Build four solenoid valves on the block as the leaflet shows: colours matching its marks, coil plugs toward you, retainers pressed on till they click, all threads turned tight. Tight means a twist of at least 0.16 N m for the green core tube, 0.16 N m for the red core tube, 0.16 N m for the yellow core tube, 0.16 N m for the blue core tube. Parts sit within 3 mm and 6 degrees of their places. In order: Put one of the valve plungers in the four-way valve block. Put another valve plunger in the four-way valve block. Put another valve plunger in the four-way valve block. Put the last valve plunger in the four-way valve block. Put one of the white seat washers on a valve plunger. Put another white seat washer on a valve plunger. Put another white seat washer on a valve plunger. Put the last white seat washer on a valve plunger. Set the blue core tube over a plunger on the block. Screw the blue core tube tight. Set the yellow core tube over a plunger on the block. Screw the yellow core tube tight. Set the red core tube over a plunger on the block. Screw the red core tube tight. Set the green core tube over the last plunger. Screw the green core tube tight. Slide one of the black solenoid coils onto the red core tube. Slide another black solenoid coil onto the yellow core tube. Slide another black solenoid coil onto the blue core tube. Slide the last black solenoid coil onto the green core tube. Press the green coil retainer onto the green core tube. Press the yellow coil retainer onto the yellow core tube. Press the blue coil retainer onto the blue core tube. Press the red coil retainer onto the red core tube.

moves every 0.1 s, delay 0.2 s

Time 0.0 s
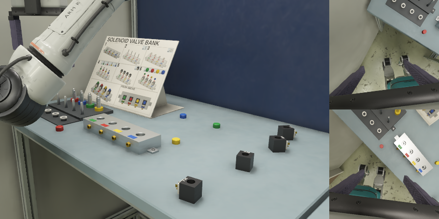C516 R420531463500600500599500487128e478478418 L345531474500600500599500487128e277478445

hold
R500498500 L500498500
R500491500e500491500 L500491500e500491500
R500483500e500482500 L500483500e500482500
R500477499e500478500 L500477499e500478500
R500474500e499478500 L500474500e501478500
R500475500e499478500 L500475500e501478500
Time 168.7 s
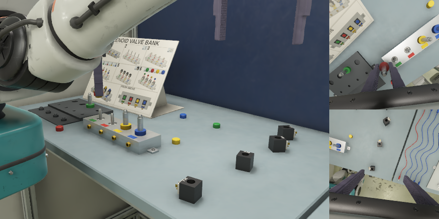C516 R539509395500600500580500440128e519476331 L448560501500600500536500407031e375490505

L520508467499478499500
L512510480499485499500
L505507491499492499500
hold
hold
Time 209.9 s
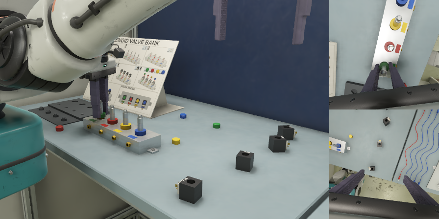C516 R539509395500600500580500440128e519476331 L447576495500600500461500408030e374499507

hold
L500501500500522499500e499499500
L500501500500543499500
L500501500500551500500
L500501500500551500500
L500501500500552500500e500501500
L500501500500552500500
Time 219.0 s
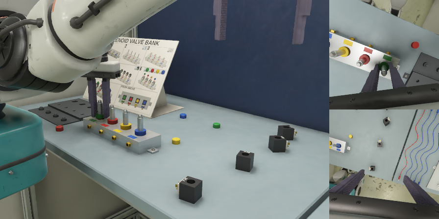C516 R539509395500600500580500440128e519476331 L447576495500600500411500546030e373502508

L500500500500554500500
L500500500500554500500
L500500500500550500500
L500500500500531500500e500500500
L500500500500511500500
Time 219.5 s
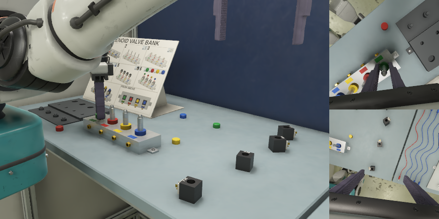C516 R539509395500600500580500440128e519476331 L447576495500600500490500599030e373505508

hold
hold
L500500500500500500510
L500500500500500500509
hold
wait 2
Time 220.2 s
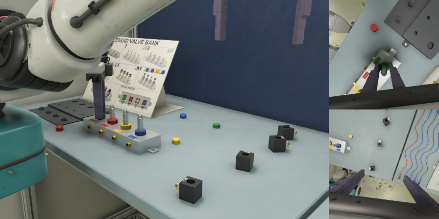C516 R539509395500600500580500440128e519476331 L447576495500600500500500600038e373504508

hold
L500500500500496500500
L500500500500478500500
L500500500500458500500
L500500500500448500500e502495499
L500500500500446500500
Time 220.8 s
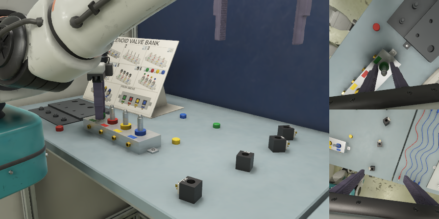C516 R539509395500600500580500440128e519476331 L447576495500600500477500597039e373504508

L500500500500446500500
L500500500500446500500e500498500
L500500500500446500500
L500500500500446500500e501495499
L500500500500446500500
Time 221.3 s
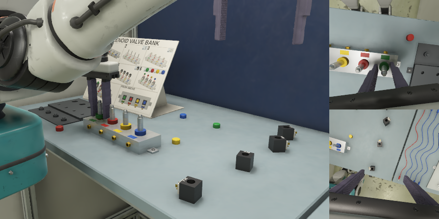C516 R539509395500600500580500440128e519476331 L447576495500600500405500532039e373502508

L500499500500447500500
L500500500500447500500e502495499
L500501500500446501500
L500500500500446500500
L500500500500446500500e501495499
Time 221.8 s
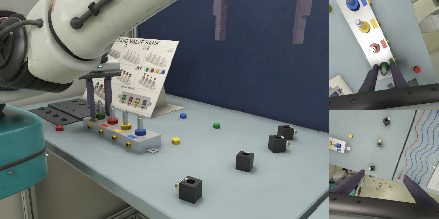C516 R539509395500600500580500440128e519476331 L447576495500600500423500436039e374500507

L500500500500446500500
L500499500500446500500
L499500500500447500500e501496499
L500500500500447500500
L500500499500446500500
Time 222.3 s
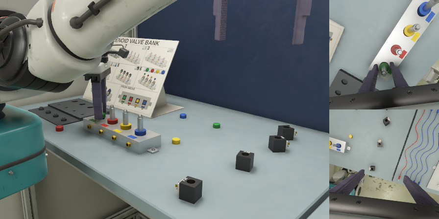C516 R539509395500600500580500440128e519476331 L447576495500600500514500401039e374498507

L500500500500446500500e500494499
L500500500500446500500
L500500500500446500500
L500500500500446500500e499495499
L500500500500447499500
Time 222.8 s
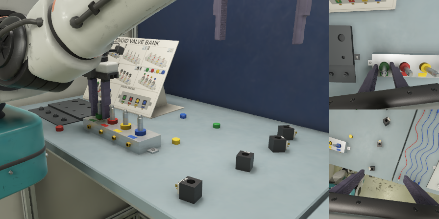C516 R539509395500600500580500440128e519476331 L447576495500600500591500459039e374496507

L500500500500447499500e500492498
L500500500500446500500
L501499500500446500500
L500500500500450500500
L499500500500469500500
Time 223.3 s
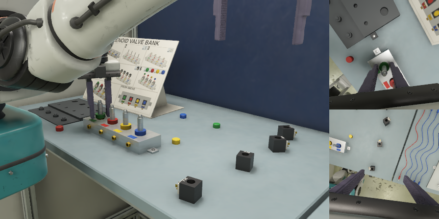C516 R539509395500600500580500440128e519476331 L447576495500600500583500556039e375492506

L500500500500489500500
hold
L500500500500500500461
hold
hold
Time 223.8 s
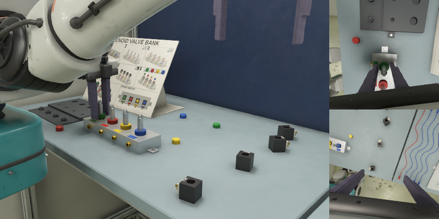C516 R539509395500600500580500440128e519476331 L447576495500600500556500583039e375492505

hold
L500500500500504500500e500496499
L500500500500523500500
L500500500500543500500
L500500500500552500500
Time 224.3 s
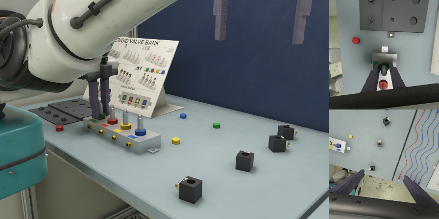C516 R539509395500600500580500440128e519476331 L447576495500600500562500579031e375492505

L500500500500553500500e500504501
L500500500500554500500
L500500500500554500500
L500500500500554500500e500505501
L500500500500554500500
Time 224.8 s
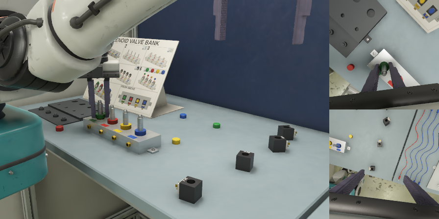C516 R539509395500600500580500440128e519476331 L447576495500600500600500493031e374495506

L500500500500554500500
L500500500500554500500e500504501
L500500500500554501500
L500500500500554501500
L500500500500554500500e501503500
